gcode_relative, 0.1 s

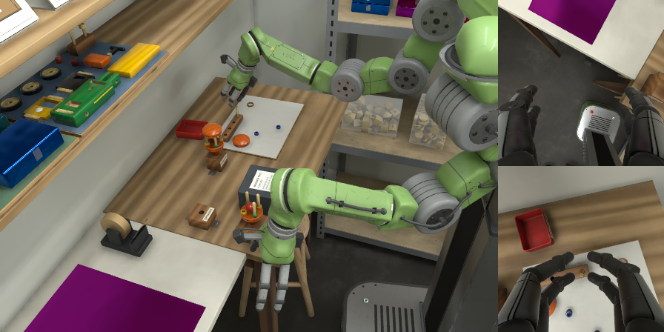R 661 -387 101, 39 -16 -91, -39 -92 -1, 19, tips 18 -18 147, 18 17 147, -18 18 146, -18 -18 147. L 431 342 151, 25 7 -97, 26 -96 0, 126, tips 18 74 147, 18 -74 147, -18 -74 147, -18 74 147. Base. Camera 304 907 979, 18 -73 -66, -98 -18 -7

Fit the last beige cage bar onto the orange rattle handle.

T1 G91 G1 X0.1 Y0.2 Z-1.9 A0.0 B0.0 C0.0 S19.6
